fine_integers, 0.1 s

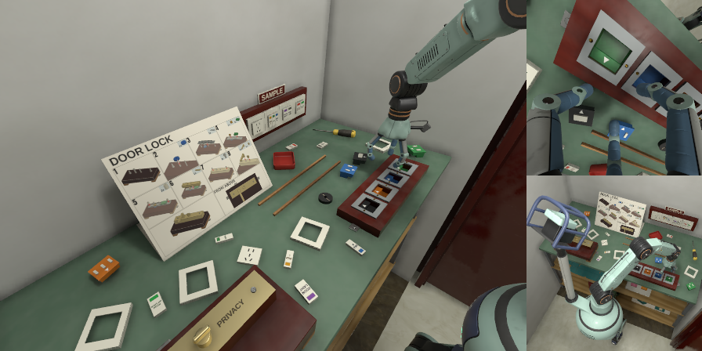R 448 -292 74, 0 0 -100, -17 98 0, 72, tips 0 -43 147, 38 22 147, -39 22 146. Base. Camera 160 465 547, 64 -48 -60, -63 -77 -6
44795,-29203,7414,2724,-31270,71,7173,0,-4274,14670,3830,2214,14650,-3873,2216,14649,0,0,0

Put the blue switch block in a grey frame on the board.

48842,-24941,7403,3671,-31204,27,6165,0,-3731,14569,3125,1804,14550,-3163,1817,14549,-4,2,0
